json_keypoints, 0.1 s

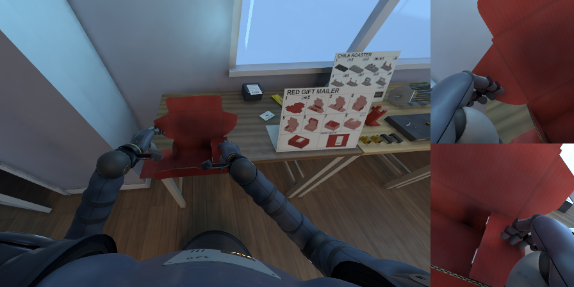R 456 13 879, 21 23 -95, 97 8 23, 86, tips 15 -4 124, 21 97 125, 4 98 125, -13 98 122, -27 97 106. L 458 260 943, 39 -11 -91, -92 -14 -38, 90, tips 15 6 125, 21 -99 126, 4 -99 126, -13 -100 122, -28 -99 105. Base. Head 5 52. Camera 121 6 1404, 62 5 -79, 9 -100 0
{"right": {"points": [431.3, -14.7, 993.4, 404.8, 8.2, 867.0, 507.6, 16.9, 891.6], "thumb": [14.9, -3.6, 124.4], "index": [21.2, 97.3, 125.2], "middle": [4.0, 97.8, 125.2], "ring": [-12.7, 97.9, 121.7], "little": [-27.3, 96.8, 106.2]}, "left": {"points": [410.9, 274.1, 1052.4, 407.8, 252.5, 922.3, 508.3, 268.3, 963.6], "thumb": [15.0, 5.8, 124.8], "index": [21.4, -99.2, 125.6], "middle": [4.3, -99.0, 125.6], "ring": [-12.6, -99.8, 122.0], "little": [-27.9, -98.6, 105.4]}, "base": [0.0, 0.0, 0.000], "head": [0.088, 0.906]}

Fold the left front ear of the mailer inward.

{"right": {"points": [438.1, -15.6, 979.3, 404.8, 7.3, 854.7, 508.0, 16.3, 873.2], "thumb": [15.1, -4.3, 124.4], "index": [21.1, 97.1, 124.9], "middle": [2.0, 94.9, 126.5], "ring": [-12.8, 94.1, 122.7], "little": [-27.4, 97.7, 106.0]}, "left": {"points": [424.7, 276.1, 1056.3, 421.8, 254.5, 926.2, 522.1, 271.1, 967.5], "thumb": [15.1, 5.7, 124.8], "index": [21.3, -99.1, 125.6], "middle": [4.3, -99.2, 125.6], "ring": [-12.6, -99.1, 121.6], "little": [-28.3, -100.1, 105.1]}}
